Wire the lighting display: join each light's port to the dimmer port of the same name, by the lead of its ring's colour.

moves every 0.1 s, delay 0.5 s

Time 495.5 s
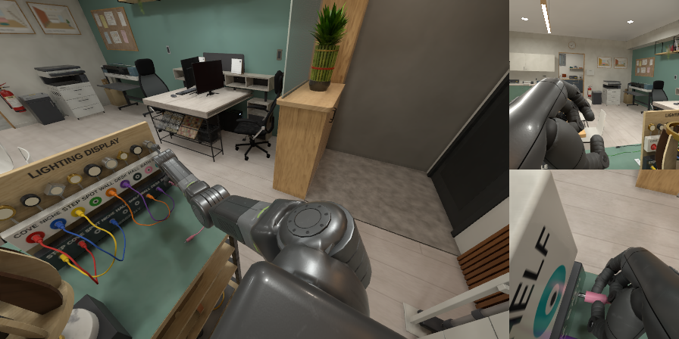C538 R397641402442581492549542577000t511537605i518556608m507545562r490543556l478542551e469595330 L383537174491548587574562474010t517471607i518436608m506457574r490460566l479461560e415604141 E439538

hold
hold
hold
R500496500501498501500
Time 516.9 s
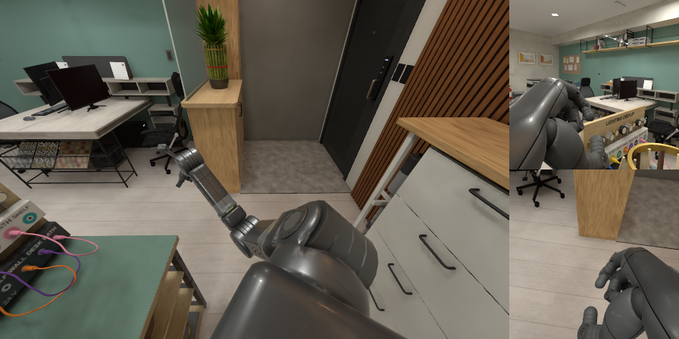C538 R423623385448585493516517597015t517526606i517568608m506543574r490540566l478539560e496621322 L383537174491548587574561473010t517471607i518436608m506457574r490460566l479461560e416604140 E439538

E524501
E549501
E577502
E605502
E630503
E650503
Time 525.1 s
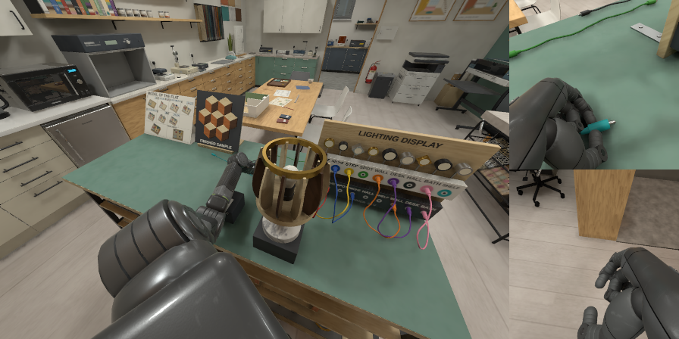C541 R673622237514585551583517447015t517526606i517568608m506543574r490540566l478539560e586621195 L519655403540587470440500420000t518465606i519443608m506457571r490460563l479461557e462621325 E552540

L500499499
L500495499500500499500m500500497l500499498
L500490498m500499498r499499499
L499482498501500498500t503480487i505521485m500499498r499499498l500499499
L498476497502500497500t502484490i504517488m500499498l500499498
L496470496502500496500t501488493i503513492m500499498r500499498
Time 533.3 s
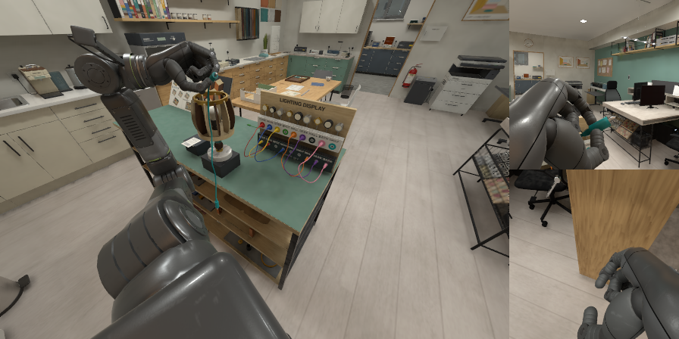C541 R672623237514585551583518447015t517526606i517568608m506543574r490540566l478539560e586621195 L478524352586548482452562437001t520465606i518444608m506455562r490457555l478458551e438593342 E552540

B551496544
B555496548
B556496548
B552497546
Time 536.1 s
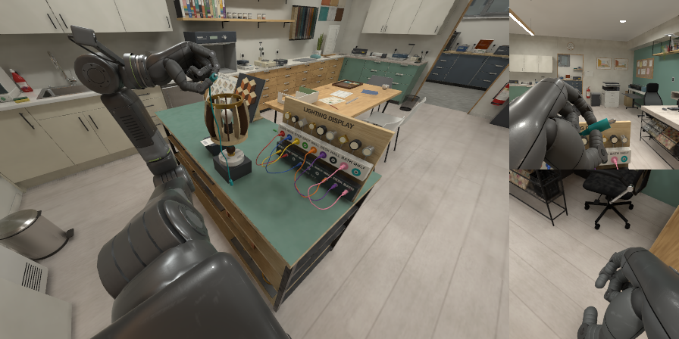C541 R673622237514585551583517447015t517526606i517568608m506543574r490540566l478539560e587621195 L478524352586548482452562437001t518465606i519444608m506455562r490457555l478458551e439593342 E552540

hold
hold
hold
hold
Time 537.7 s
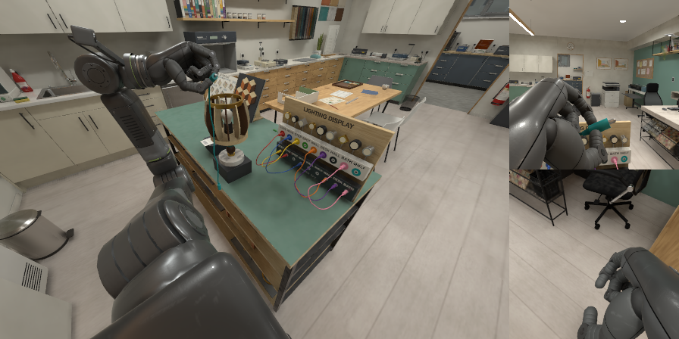C541 R673622237514585551583517447015t517526606i517568608m506544574r490540566l478539560e587621195 L478524352586548482452562437001t518465606i519444608m506455562r490457555l478458551e439593342 E552540

L514506515500489500500
L517507518501488500500
L519509521501486500500
L521510525500484500500
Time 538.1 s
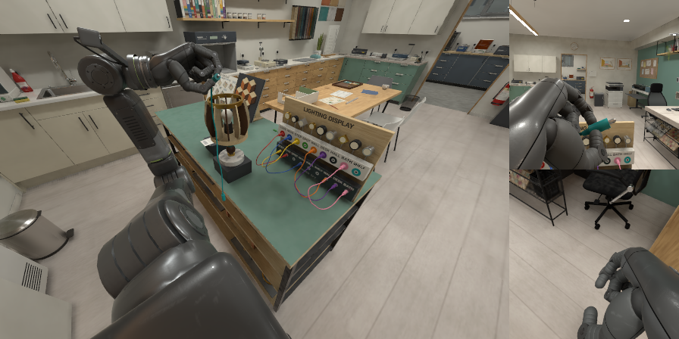C541 R673622237514585551583517447015t517526606i517568608m506543574r490540566l478539560e587621195 L480525355587548486455562435001t518465606i519444608m506455562r490457555l478458551e439594342 E552540

L523511527500482500500
L525512528500481500500t500488494i503513491
L525512528500481500500t501485492i504516489
L525511528500481500500t501483490i504518487
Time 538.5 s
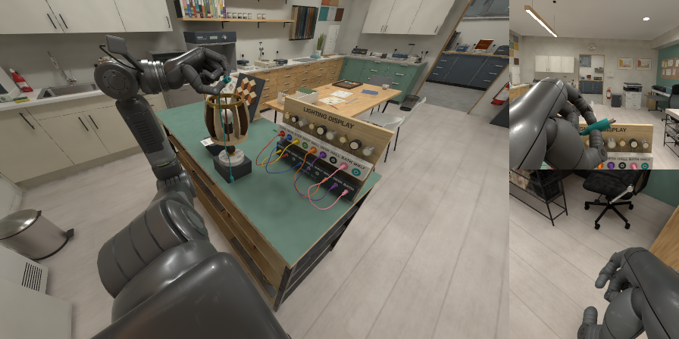C541 R673622237514585551583517447015t517526606i517568608m506543574r490540566l478539560e587621195 L486527362588548499465562429001t518465606i519444608m506455562r490457555l478458551e441598340 E552540

L524511528500481500500t502480488i505520485
L523510526501482500500t502478486i505521483
L520509524501484500500t503476484i506523481
L518508520501486500500
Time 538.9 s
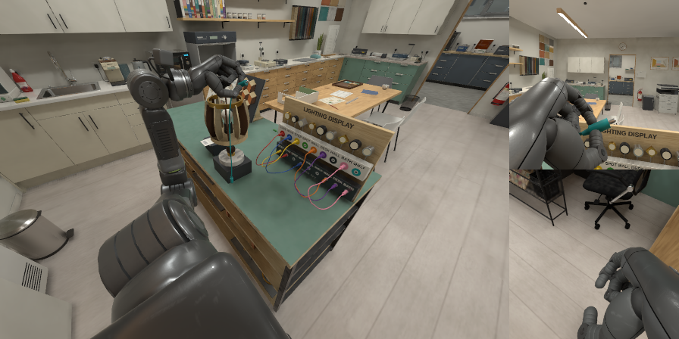C541 R673622237514585551583517447015t517526606i517568608m506543574r490540566l478539560e587621195 L495532374585548520483561423001t518465606i519444608m506455562r490457555l478458551e442602337 E552540

L515507517500488500500t503478486i505521483
L513505514500490500500t502482489i504518486m500500499
L510504512500492500500t501487493i503515490r499499499l500499499
L508503509500494500500t501490495i503512492l500500499
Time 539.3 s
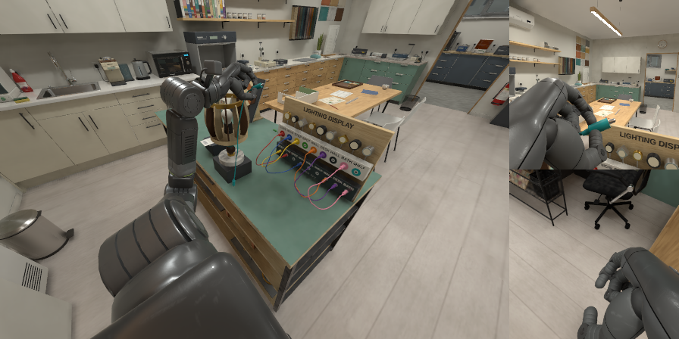C541 R673622237514585551583517447015t517526606i517568608m506543574r490540566l478539560e586621195 L504537386578548540502561421000t518465606i519444608m506455562r490457555l478458551e443603337 E552540

L506502506500495500500
L503500503m500500501r500500501l500501501
hold
hold
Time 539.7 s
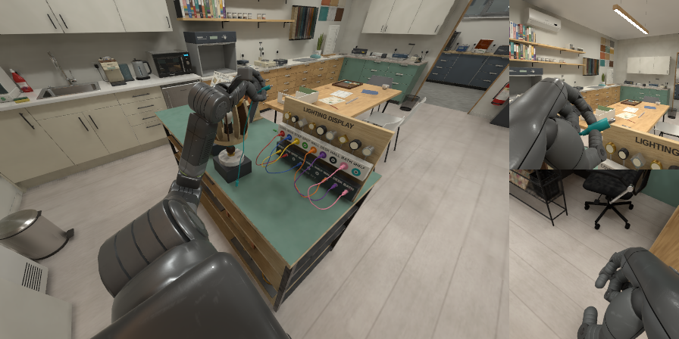C541 R673622237514585551583517447015t517526606i517568608m506543574r490540566l478539560e586621195 L509540393571548551514561422000t517465606i519444608m506455562r490457555l478458551e445603338 E552540

hold
hold
L500499498
hold
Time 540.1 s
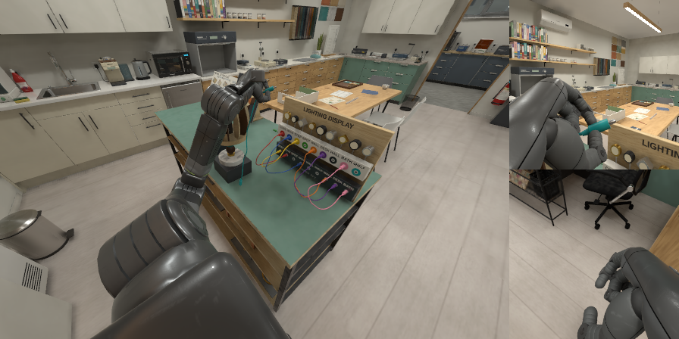C541 R673622237514585551583517447015t517526606i517568608m506543574r490540566l478539560e586621195 L511541396568549555518561423001t517465606i518444608m506455562r490456555l478458550e446602339 E552540

L500499498
hold
hold
hold
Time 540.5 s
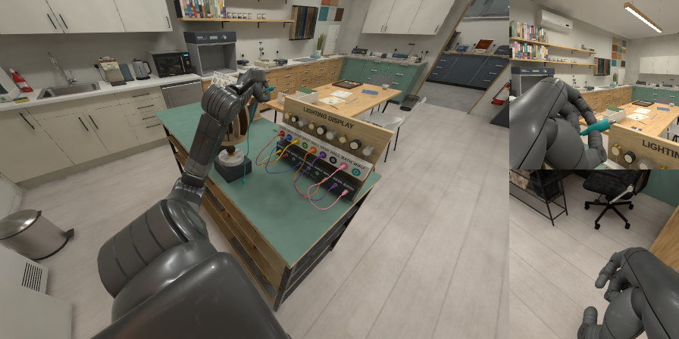C541 R673622237514585551583517447015t517526606i517568608m506543574r490540566l478539560e586621195 L511541396568548555518561423001t517465606i519444608m506455562r490456556l478458551e446602339 E552540

hold
hold
L503509499497498501500
L508521499494496501500
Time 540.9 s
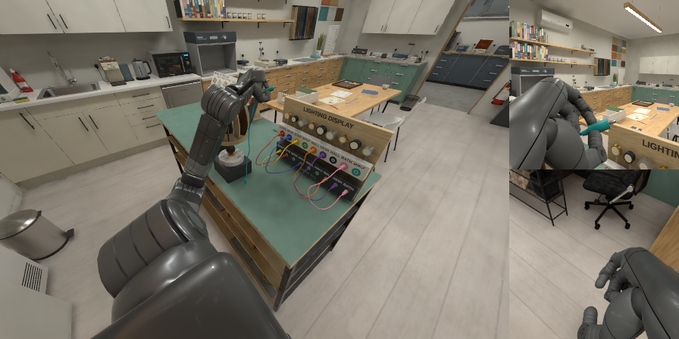C541 R673622237514585551583517447015t517526606i517568608m506543574r490540566l478539560e586621195 L511541396568548555518561423001t517465606i519444608m506455562r490456556l478458551e446603339 E552540

L516535497490493501500
L523541495488491501500
L530541490486490501500
L535537485486491501500
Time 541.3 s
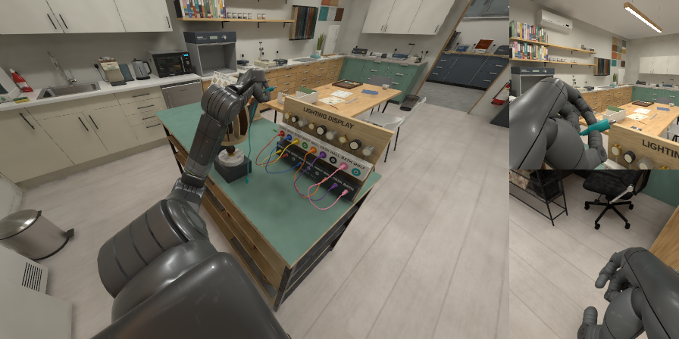C541 R673622237514585551583517447015t517526606i517568608m506543574r490540566l478539560e586621195 L511541396568549555518561423001t517465606i519444608m506455562r490456556l478458551e446603339 E552540

L539534482485491501500
L539533481485491501500t502486492i503514490r500501500l501500500e541503503
L537535480485491501500t502483491i504516488
L534537481486492501500t502486492i503514490
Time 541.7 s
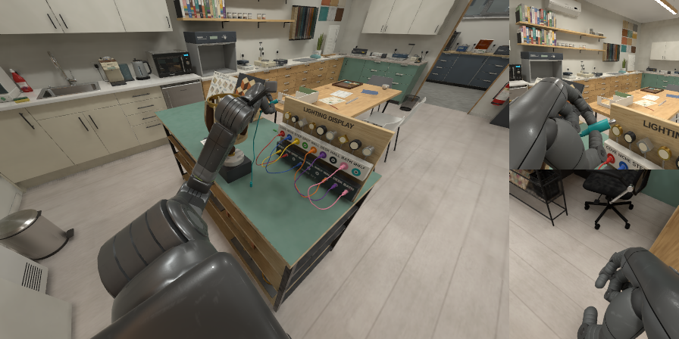C541 R673622237514585551583517447015t517526606i517568608m506543574r490540566l478539560e586621195 L518556395562557554525551417001t517466606i519444608m506455562r490456556l478458551e453607337 E552540

L530541481485492500500t502487493r500500499
L525544483485493500500t501489494i502512492
L519547484485493499500e518516481
L514549485486493499500e511516480
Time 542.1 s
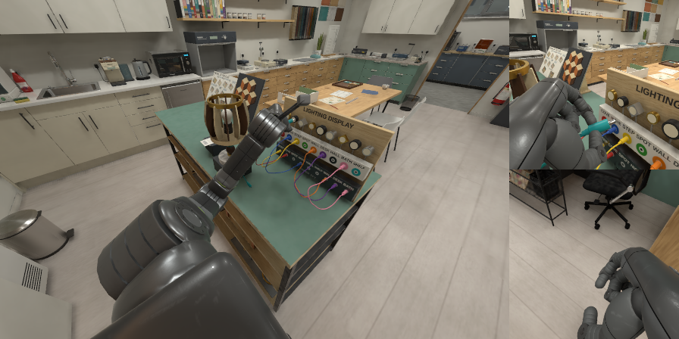C541 R673622237514585550583517447015t517526606i517568608m506543574r490540566l478539560e586621195 L532570388555568549536534413001t518465606i519444608m506455562r490457556l478458551e468609338 E552540

L506550488486493499500e504517479
L499552490485494499500e498519477
L489551493485494498500e490519478
L483550495485494498500e484518478
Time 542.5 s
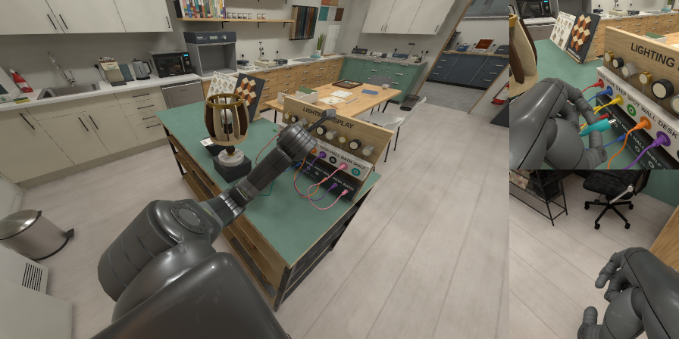C541 R673622237514585551583517447015t517526606i517568608m506543574r490540566l478539560e586621195 L543587381550577540545517412001t518466606i521444608m506455562r490457555l478458551e479615332 E552540

L480550498486494498500t503488494e482516478
L481549499486494497500e484514479
L488541500489495498500
L496529501492497498500
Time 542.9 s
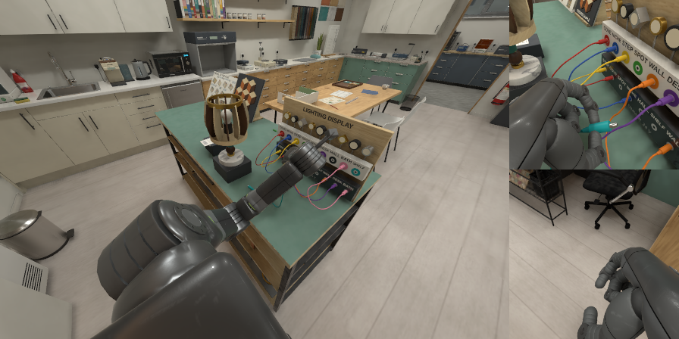C541 R673623237514585551583518447015t517526606i517568608m506543574r490540566l478539560e586621195 L545608376548583529553499415001t517466606i523445608m506455562r490457555l478458551e479622323 E552540

L501515501
Lt504488494
hold
hold
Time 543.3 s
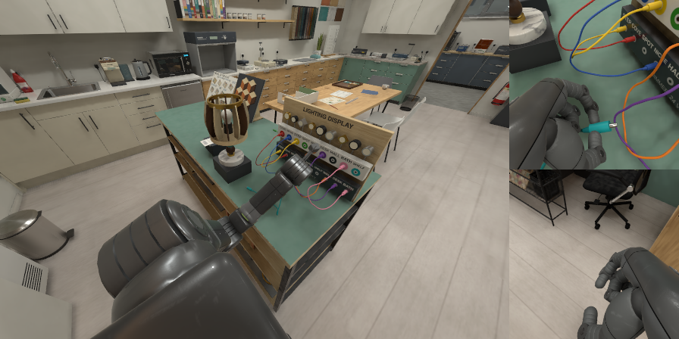C541 R673622237514585551583518447015t517526606i517568608m506543574r490540566l478539560e586621195 L538628375549586516559481422001t517466606i523445608m506455563r490457555l478458551e473628315 E552540

hold
hold
L499498501
Lt504488493i498512492
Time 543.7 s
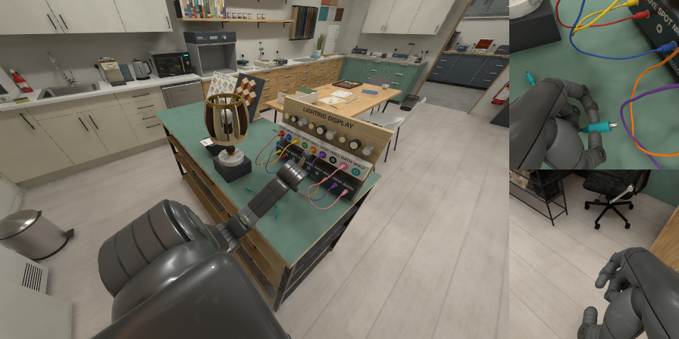C541 R673622237514585551583518447015t517526606i517568608m506544574r490540566l478539560e586621195 L538634375550586513560476424001t517466606i523445608m506455563r490457555l478458551e473628313 E552540

hold
hold
hold
hold
hold
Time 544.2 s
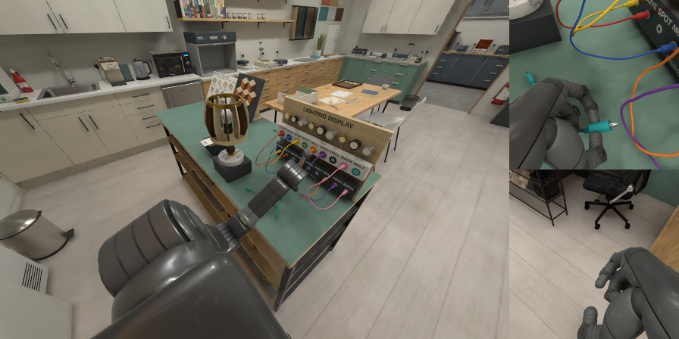C541 R673622237514585551583518447015t517526606i517568608m506543574r490540566l478539560e586621195 L538633375550586513560476424001t517466606i523445608m506455563r490457555l478458551e473628314 E552540

hold
L506502505
L515505512499500501500
L525509519
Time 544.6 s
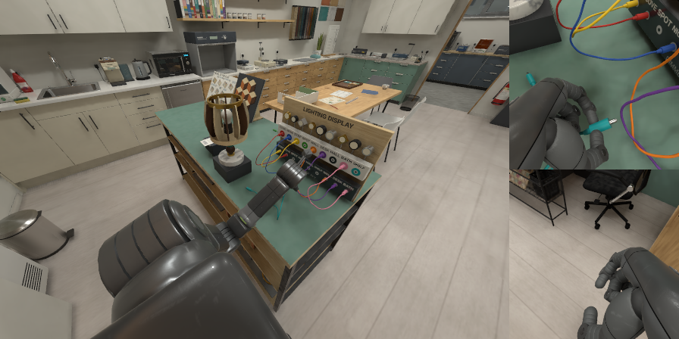C541 R673622237514585551583518447015t517526606i517568608m506543574r490540566l478539560e586621195 L538633375550586513560476424001t519466606i521444608m506455563r490457555l478458551e473628314 E552540

L531510524500499501500
L534512527t503486493
L535512527500499500500t500483491i501515490e530483515
L535511527499500500500t500481489i501517488
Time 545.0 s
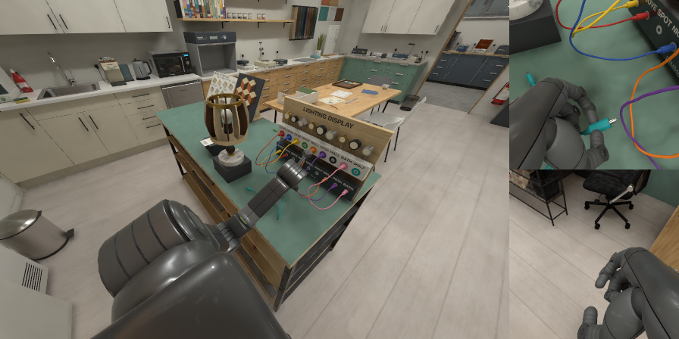C541 R673622237514585551583518447015t517526606i517568608m506543574r490540566l478539560e586621195 L540634377550586513560476424001t519466606i521444608m506455563r490457555l478458551e475627315 E552540

L534510527t501479487i502520486
L527508521500500500500t503477485i505521484
L519506515t503475483i505523482
L509502508
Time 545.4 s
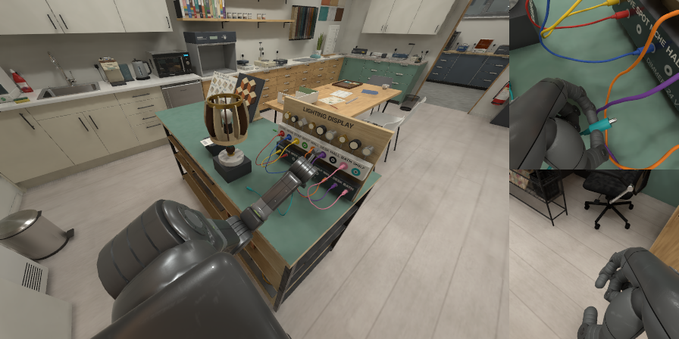C541 R673622237514585551583518447015t517526606i517568608m506543574r490540566l478539560e586621195 L552639386548587512561476424001t520466606i521444608m506455563r490457555l478458551e486623319 E552540

Lt503478486i505521485
Lt502482490i504517489m500499498r500499499l500499499
L499499499t501486493i503514492
Lt501487494i503513493m500500499
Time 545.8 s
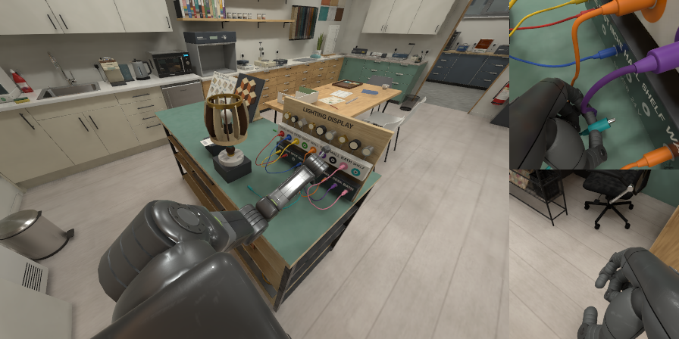C541 R673623237514585551583518447015t517526606i517568608m506543574r490540566l478539560e586621194 L564643395548587511561476425000t518465606i519444608m506455563r490457555l478458551e497616324 E552540

Lm500501501
hold
L500499499
Li503513492r500501501l501501501
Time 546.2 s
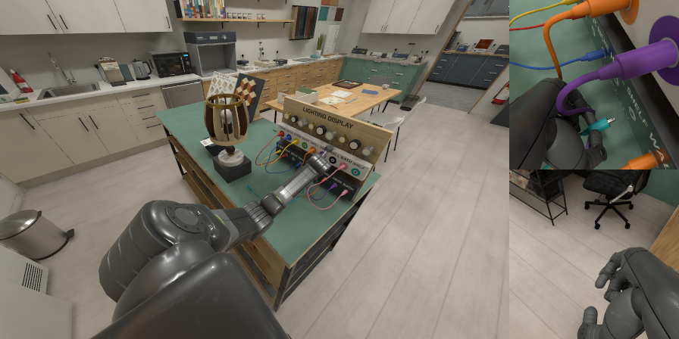C541 R672623237514585551583518447015t517526606i517568608m506543574r490540566l478539560e586621195 L566644397548587512561476425001t518465606i519444608m506454562r490457555l478458550e498615324 E552540

hold
L499499500
hold
hold
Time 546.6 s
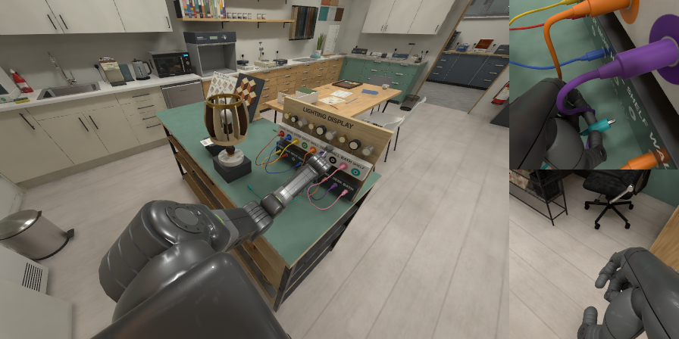C541 R673623237514585551583518447015t517526606i517568608m506543574r490540566l478539560e586621195 L566644397548587512561476425001t517465607i518444609m506455562r490456555l478457550e498615324 E552540

L501496501
L503494503501500500500
L505494504
L505496504
L505496504500500499500
L505497504
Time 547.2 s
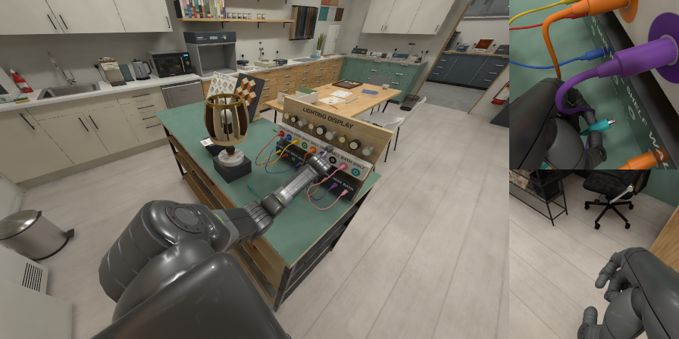C541 R673623237514585551583518447015t517526606i517568608m506543574r490540566l478539560e586621195 L566644397548587512561476425001t517465607i518444609m506455562r490457556l478458551e498615324 E552540

L505497504
L504496504
L502495503
L501493502
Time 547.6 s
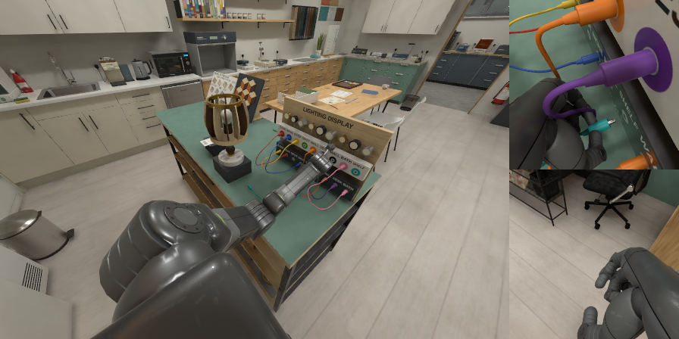C541 R673623237514585551583518447015t517526606i517568608m506543574r490540566l478539560e586621195 L568642399548587512561477425001t517465607i518444609m506455562r490457556l478458551e500613325 E552540

Lt502484491i503516490m500500501
L501496501t503482489i504518488
L502497501t504479487i505520486
L503497502500499500500t504477485i505522483
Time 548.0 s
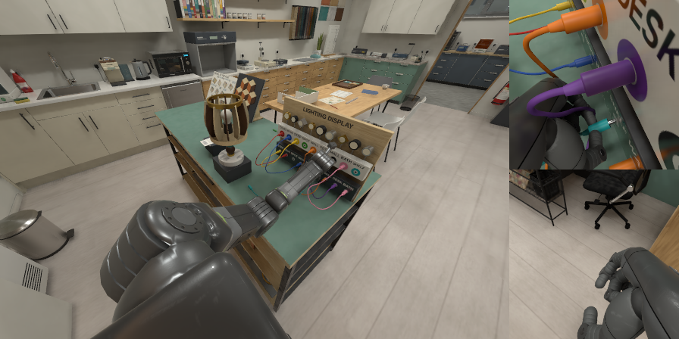C541 R672623237514585551583518447015t517526606i517568608m506543574r490540566l478539560e586621195 L570642400549587512561476425001t517465607i518444609m506455562r490457556l478458551e502611326 E552540

Lt505475482i506524481
Lt505474481i506525480
hold
hold
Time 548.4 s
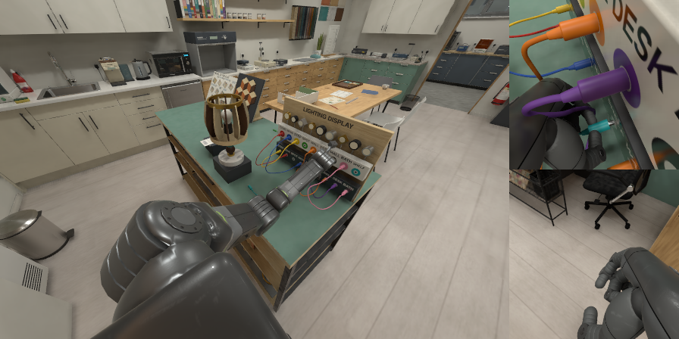C541 R673623237514585551583518447015t517526606i517568608m506543574r490540566l478539560e586621195 L571641401549587512561476425001t517465606i519444609m506455563r490457556l478458551e503610326 E552540

L503496502501499500500
L505495503501498500500
L507494504500498500500
L508494505500498499500
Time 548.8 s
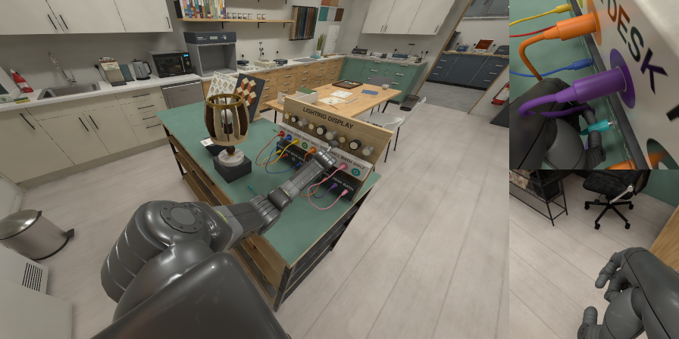C541 R673623237514585551583518447015t517526606i517568608m506543574r490540566l478539560e586621195 L571641401548587512562476425000t517465606i518444609m506455563r490457556l478458551e504610326 E552540

hold
L506495503
hold
L506496503500500500500
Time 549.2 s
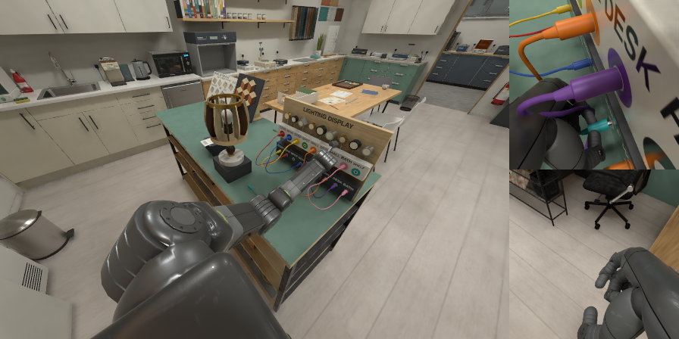C541 R673622237514585551583518447015t517526606i517568608m506544574r490540566l478539560e586621195 L572641401548587514563477426000t516464606i518444609m506455563r490457556l478458551e505609327 E552540

hold
hold
L501497501501502499500
L497498499501504499500
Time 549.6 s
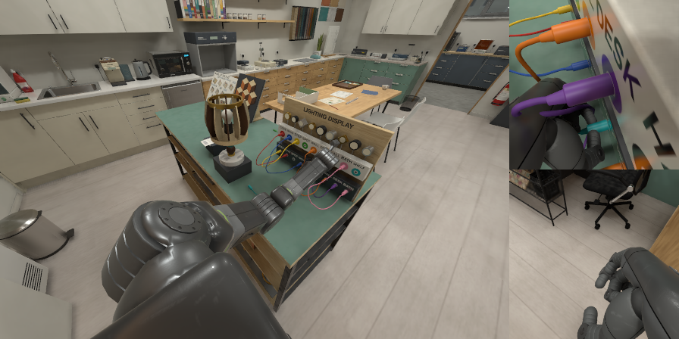C541 R673622237514585551583517447015t517526606i517568608m506543574r490540566l478539560e586621195 L573640402548587514564476427000t515464606i518443609m506455563r490457556l478458551e506608327 E552540

L497498499500503500500
L498498499
hold
hold
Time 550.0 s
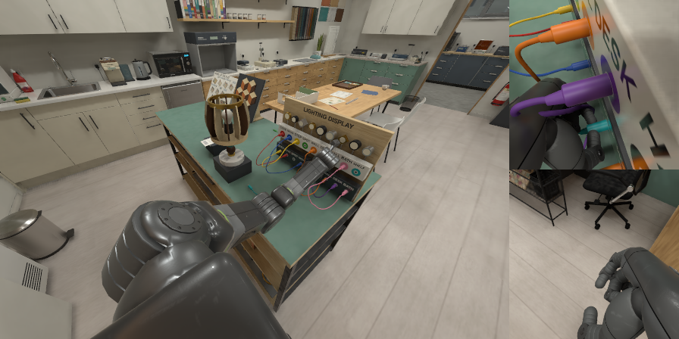C541 R673622237514585551583517447015t517526606i517568608m506543574r490540566l478539560e587621195 L573640402547587514565476428000t515464606i518443609m506455563r490457556l478458551e506608327 E552540

Lt504476484i505523482m500500501r500500501l500500501
Lt502488492i502511491m500501505r500501504l501502502
Lt501504499i500495498m500502508r500502508l501502505
Lt500509501i498489499m500500507r500502505l501502507
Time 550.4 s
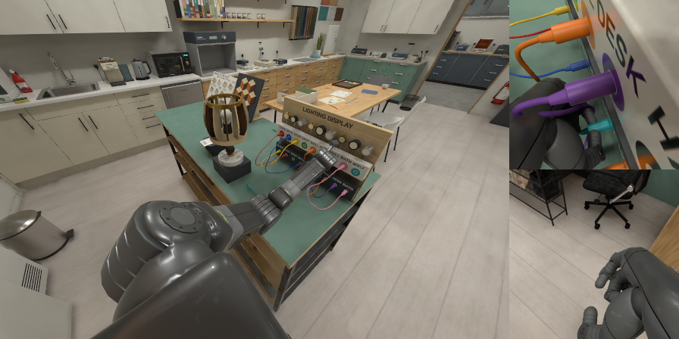C541 R672623237514585551583518447015t517526606i517568608m506543574r490540566l478539560e586621194 L572640401548587513562477425000t517464606i518444609m506455563r490457556l478458551e504609326 E552540

Lt499511501i492488498m500500506l500501506
Lt499509502m500500504r500500502
Lt500503500i498497500l500500502
Lr500500502
Lt500499499r500500502
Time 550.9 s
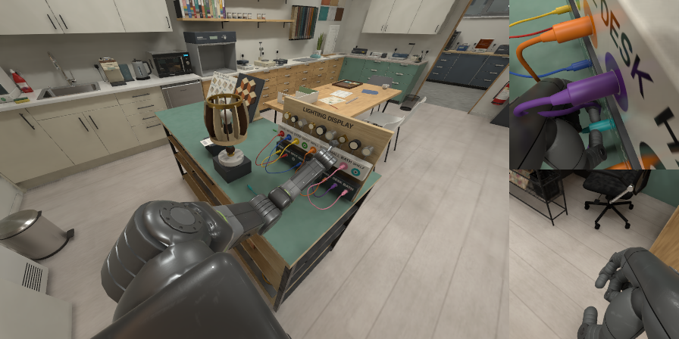C541 R672623237514585551583518447015t517526606i517568608m506543574r490540566l478539560e586621194 L572640401548587513563476426002t518466605i523441608m506457569r490459561l479460554e504609326 E552540

Li500501500
L497492498501502500500
L493482495503505501500
L484472489507509501500
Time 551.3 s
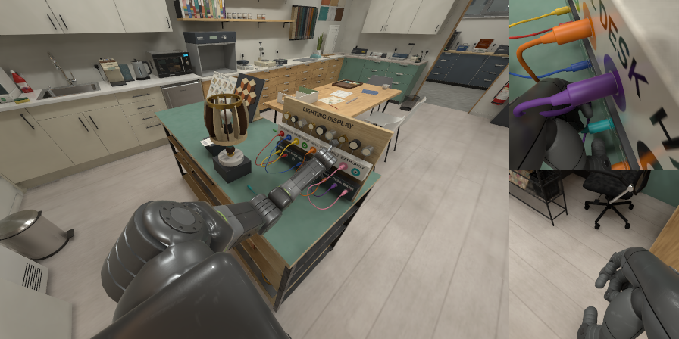C541 R672623237514585551583518447015t517526606i517568608m506543574r490540566l478539560e586621194 L572640401548587513562477425016t517475607i517431608m506457574r490459564l479461559e504609326 E552540

L473467480509513501500e462520499
L463468471511515501500e449525497
L457474467511517501500
L459473468512517501500
L467462475512517500500
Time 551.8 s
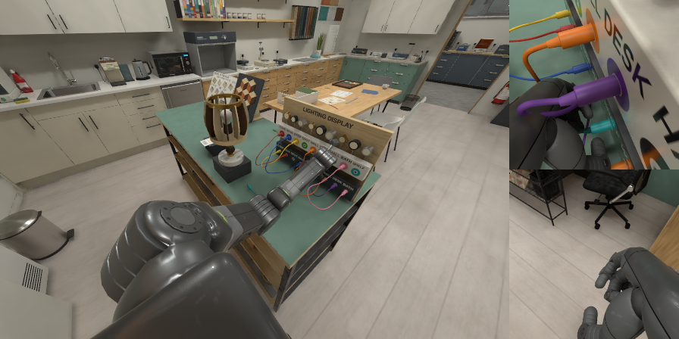C541 R672623237514585551583518447015t517526606i517568608m506544574r490540566l478539560e586621194 L570636400548586514559479422015t517474606i517432608m506457574r490459565l479461559e500612326 E552540

L479450483511517499500
L489443491511517498500e478487517
L493440496511517497500
L493440498511518497500
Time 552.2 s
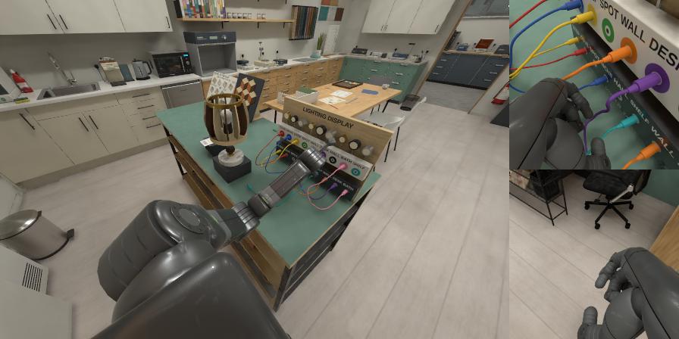C541 R672622237514585551583518447015t517526606i517568608m506543574r490540566l478539560e586621195 L556625390550585516542492410015t517474606i517432608m506457574r490459565l479461559e479621324 E552540

L490442496510518496500
L484443493511517495500
L476448488510517494500
L469453485510518494500
